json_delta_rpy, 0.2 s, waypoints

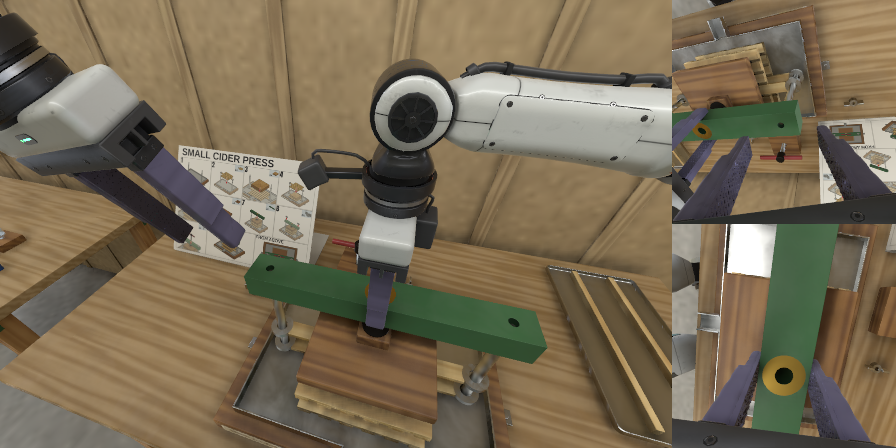R 391 -60 978, 0 0 -100, 96 -27 0, 50. L 395 151 1100, 25 -34 -91, 35 90 -24, 75. Base. Head 0 38. Camera 157 0 1297, 79 0 -62, 0 -100 0

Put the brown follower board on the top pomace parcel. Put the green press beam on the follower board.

{"right": {"position": {"x": -1.1, "y": 0.0, "z": -13.8}, "rotation": {"roll": 0.0, "pitch": 0.0, "yaw": -0.1}, "grip": 0.31}, "left": {"position": {"x": -0.3, "y": 0.2, "z": 0.1}}, "base": {"forward": -0.2, "left": 0.0, "turn_left": 0.0}}
